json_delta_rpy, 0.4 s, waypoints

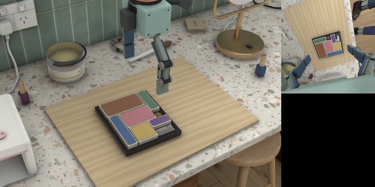R 501 195 153, -1 -1 -100, -97 -22 1, 138. Camera -165 407 682, 73 -22 -64, -28 -96 2

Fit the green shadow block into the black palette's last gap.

{"done": true}
